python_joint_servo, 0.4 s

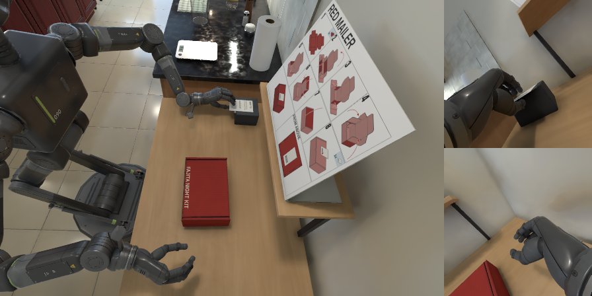R joints 4 53 -2 110 18 -35 109, 551 -385 951, 74 53 -42, 61 -79 7, 24, tips 15 27 124, 21 67 126, 4 66 125, -12 67 122, -28 69 109. L joints 74 47 -114 88 -43 -68 134, 639 294 879, 86 11 -50, -50 -4 -87, 18, tips 15 -31 124, 21 -63 125, 4 -65 125, -12 -63 122, -27 -65 109. Torso joints 281. Base. Camera 609 -492 1647, 1 57 -82, 99 9 7
right.servo_j([0.077, 0.927, -0.041, 1.921, 0.319, -0.616, 1.895])
right.gripper.move(0.024)
right.move_thumb(0.015, 0.027, 0.124)
right.move_index(0.021, 0.067, 0.126)
right.move_middle(0.004, 0.066, 0.125)
right.move_ring(-0.012, 0.067, 0.122)
right.move_little(-0.028, 0.069, 0.109)
left.servo_j([1.283, 0.817, -1.981, 1.530, -0.758, -1.187, 2.340])
left.gripper.move(0.018)
left.move_thumb(0.015, -0.031, 0.124)
left.move_index(0.021, -0.063, 0.125)
left.move_middle(0.004, -0.065, 0.125)
left.move_ring(-0.012, -0.063, 0.122)
left.move_little(-0.027, -0.065, 0.109)
torso.move(0.281)
base.move(0.000, 0.000, 0.000)

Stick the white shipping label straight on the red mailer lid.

right.gripper.move(0.025)
right.move_thumb(0.015, 0.027, 0.125)
right.move_index(0.021, 0.068, 0.125)
right.move_middle(0.004, 0.067, 0.125)
right.move_ring(-0.012, 0.067, 0.121)
left.gripper.move(0.007)
left.move_thumb(0.015, -0.036, 0.124)
left.move_index(0.021, -0.055, 0.126)
left.move_middle(0.004, -0.057, 0.125)
left.move_ring(-0.012, -0.056, 0.122)
left.move_little(-0.027, -0.057, 0.109)
base.move(0.000, 0.000, -0.001)
